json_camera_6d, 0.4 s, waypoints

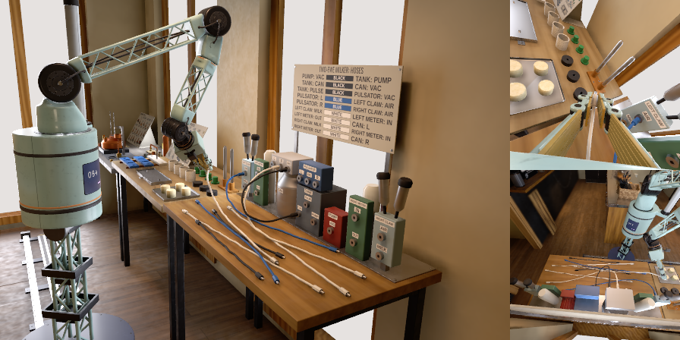R -234 -17 2074, 31 45 84, 92 -36 -14, 13. Base. Camera 639, 2 -97 -24
{"arm": {"position": [-0.234, -0.017, 2.074], "rotation": [-0.232, -0.816, 0.529, 0.923, -0.356, -0.144], "gripper": 0.013}, "base": [0.000, 0.000, 0.000]}

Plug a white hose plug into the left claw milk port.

{"arm": {"position": [-0.212, -0.016, 2.101], "rotation": [-0.095, -0.771, 0.630, 0.775, -0.455, -0.439], "gripper": 0.000}, "base": [0.000, 0.000, 0.000]}
